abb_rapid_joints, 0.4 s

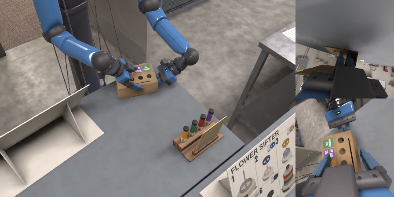R joints 1 -9 113 39 -89 -50, 422 -78 977, 21 63 -75, 83 -52 -20, 94. L joints -11 24 56 49 -99 69, 462 -30 921, -41 -67 -62, 85 -52 0, 11. Torso joints 804. Base. Camera 995 -664 1853, -41 48 -78, 74 67 2
T_ROB_R: MoveAbsJ [0.6,-9.1,112.9,39.1,-88.9,-49.9], vmax, fine, tool0;
T_ROB_R: g_MoveTo 93.8;
T_ROB_L: MoveAbsJ [-11.5,23.6,56.2,48.5,-99.1,69.4], vmax, fine, tool0;
T_ROB_L: g_MoveTo 11.5;
Set_torso [803.9];
Set_base [0.0,0.0,0.0];

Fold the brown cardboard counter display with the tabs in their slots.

T_ROB_R: MoveAbsJ [1.6,-12.5,109.4,41.7,-79.7,-57.3], vmax, fine, tool0;
T_ROB_R: g_MoveTo 90.8;
T_ROB_L: MoveAbsJ [-12.4,23.5,55.9,46.9,-97.9,69.2], vmax, fine, tool0;
T_ROB_L: g_MoveTo 11.7;
Set_torso [803.0];
Set_base [-0.1,0.0,0.0];
